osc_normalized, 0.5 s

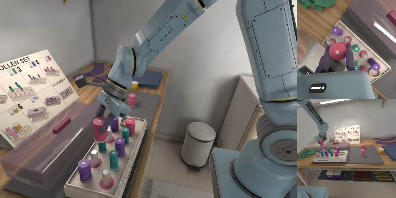R 564 48 214, 37 44 -82, 78 -63 0, 36. Base. Camera 364 413 523, 13 -86 -50, -98 -19 7

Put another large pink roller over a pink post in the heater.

[-0.235, 0.377, -0.168, -0.004, 0.007, 0.232, 1.00, 0.000, 0.000, 0.000]
